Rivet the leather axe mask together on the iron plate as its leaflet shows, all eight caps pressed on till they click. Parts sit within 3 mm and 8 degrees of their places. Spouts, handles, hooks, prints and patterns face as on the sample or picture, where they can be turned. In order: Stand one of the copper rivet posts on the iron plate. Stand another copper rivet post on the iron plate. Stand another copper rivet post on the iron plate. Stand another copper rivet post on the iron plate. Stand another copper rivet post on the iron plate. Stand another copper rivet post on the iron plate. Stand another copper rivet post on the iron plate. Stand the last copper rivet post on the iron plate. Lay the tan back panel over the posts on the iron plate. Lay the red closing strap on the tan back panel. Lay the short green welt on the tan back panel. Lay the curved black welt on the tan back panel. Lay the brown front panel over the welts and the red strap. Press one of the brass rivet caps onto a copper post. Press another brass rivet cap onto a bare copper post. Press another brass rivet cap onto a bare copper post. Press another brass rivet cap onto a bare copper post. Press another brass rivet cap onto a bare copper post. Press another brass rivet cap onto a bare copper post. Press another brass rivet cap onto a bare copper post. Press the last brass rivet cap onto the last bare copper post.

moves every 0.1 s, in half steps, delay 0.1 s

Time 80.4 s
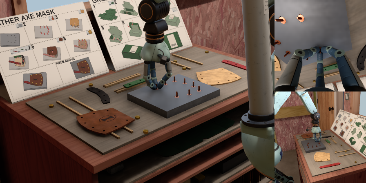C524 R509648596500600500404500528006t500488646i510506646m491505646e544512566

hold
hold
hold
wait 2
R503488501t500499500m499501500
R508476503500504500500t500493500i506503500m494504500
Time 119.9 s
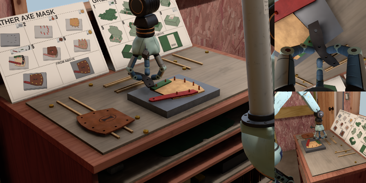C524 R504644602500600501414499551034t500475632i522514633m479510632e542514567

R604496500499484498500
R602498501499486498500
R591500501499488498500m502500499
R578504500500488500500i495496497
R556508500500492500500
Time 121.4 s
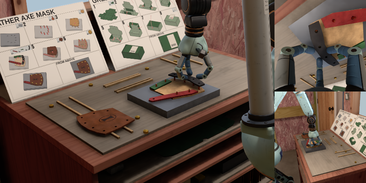C524 R538646602494600500406494533032t500476632i522515633m480509632e559505569

R500510500
R500512500
R500512500
R500510500
R500508500
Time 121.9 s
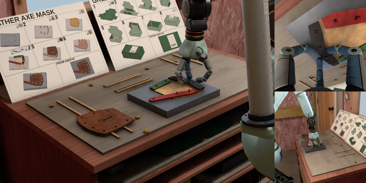C524 R538649602494600500406494533032t500476632i522515633m480509632e558507571

hold
R500502500
hold
hold
Ri496496498
Rt500501500i499499499m501500500
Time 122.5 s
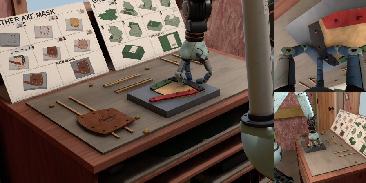C524 R538650602494600500406494533032t500476632i522515633m480509632e558508572

Rt500499500i501501500m499501500
Rt500496500i503502500m497502500
Rt500494500i505503500m495503500
Rt500494500i503501500m494504500
Rm495504500
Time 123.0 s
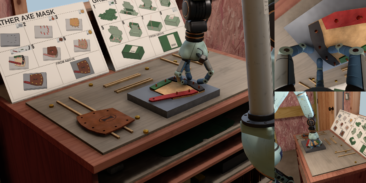C524 R538650602494600500406494533040t500472632i526517633m477511632e558508572

hold
Rt500499501
Ri500499500
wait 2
R497490497499502498500i501500500m500501501
R491478493499506498500t500498502i504502503m496503504
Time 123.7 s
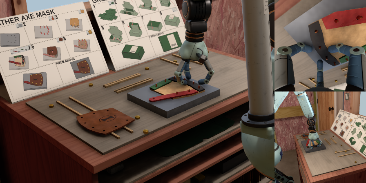C524 R538650602494600500406494533046t500469633i527516633m473515632e558508572

R477470481498518496500t500496503
R460466471498532494500i505503506m495503506
R441468457497546493500t500493508i507504509m493504509
R428472446494556492500t500495506i504502505m497502505
R419478441492564490500t500487509i510505507m491506507
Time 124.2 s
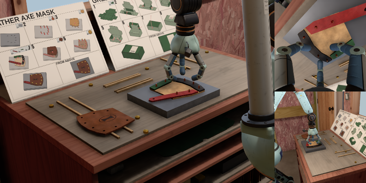C524 R530643596498600500415498553059t500464637i533519640m467519639e556504564

R416484439490568491500t500498503i502501503m498501503
R416488438489568494500t500488504i511506504m489506504
R416492438490566496500t500500501i499500501m500500501
R416496438488568496500t500488502i509505501m491505501
R416498438486568497500t500489500i509505500m491505500
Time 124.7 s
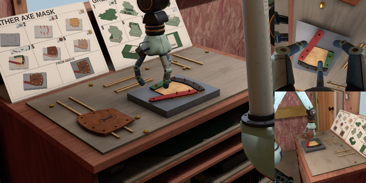C524 R508638579503600491461509592082t500452646i543525647m457525646e547505557

R416498438485568500500t500478500i519511500m482511500
R416500439486568502500t500494500i504502500m496502500
R416502439486568504500t500490500i509505500m491505500
R418504439487568505500t500496500i503502500m497502500
R418506439487566505500t500484500i514508500m485508500
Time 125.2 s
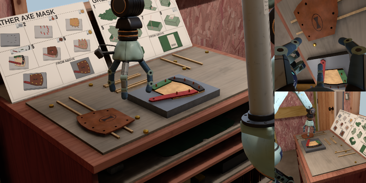C524 R485638562495598480523521595111t500436647i555531647m446531647e538509553

R419508441488566507500t500486500i513508500m486508500
R427510444490562508500i510506499
R437510453490552508500
R453510465492538508500t500499500
R469512478496526506500
